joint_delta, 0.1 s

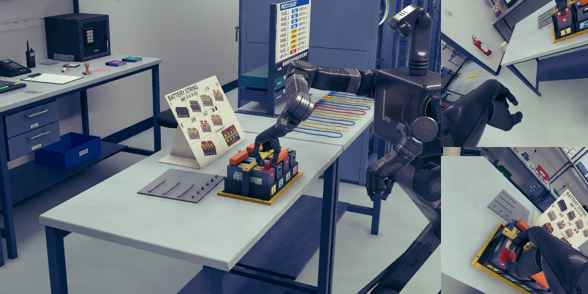R joints 103 0 -102 70 73 -99 112, 547 4 123, -5 -2 -100, 70 -71 -2, 23, tips 16 28 125, 24 66 125, 6 66 126, -10 43 56, -22 42 51. L joints 73 97 -66 130 78 -58 28, 366 371 128, 0 0 -100, -99 17 0, 6, tips 16 -32 124, 16 -62 126, 6 -43 74, -10 -40 66, -22 -39 59. Torso joints 299. Base. Camera 1294 1725 792, -31 -90 -31, -95 32 0

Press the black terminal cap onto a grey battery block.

R499500500500500500500516t499491499i500508500m500507499r500498505l501499505 L500500500500500500500501t500500500i500500500m500500500r500500500l500500499 B500500500
